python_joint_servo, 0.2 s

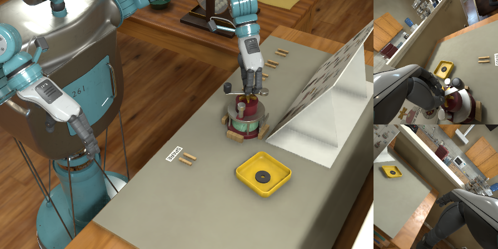R joints 141 69 -82 118 -85 98 -130, 433 -305 316, 0 0 -100, 100 0 0, 96, tips 15 -12 123, 21 106 124, 4 106 125. L joints 129 51 -109 101 100 -52 10, 567 199 162, 0 0 -100, -78 62 0, 17, tips 15 -31 124, 24 -63 126, 6 -62 125. Torso joints 221. Base. Camera 993 -702 944, -42 60 -68, 83 55 -3
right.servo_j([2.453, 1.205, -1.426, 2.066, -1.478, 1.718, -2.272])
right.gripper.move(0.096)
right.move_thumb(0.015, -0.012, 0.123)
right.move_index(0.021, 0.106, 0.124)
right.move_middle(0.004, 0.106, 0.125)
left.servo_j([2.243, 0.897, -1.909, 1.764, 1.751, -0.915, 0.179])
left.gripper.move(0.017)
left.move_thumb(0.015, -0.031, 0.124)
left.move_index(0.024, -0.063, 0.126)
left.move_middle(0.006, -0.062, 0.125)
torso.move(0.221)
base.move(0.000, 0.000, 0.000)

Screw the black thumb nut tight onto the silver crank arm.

left.servo_j([2.101, 0.870, -1.757, 1.574, 2.047, -1.042, -0.454])
left.gripper.move(0.002)
left.move_thumb(0.017, -0.049, 0.118)
left.move_index(0.022, -0.052, 0.122)
left.move_middle(0.006, -0.054, 0.121)
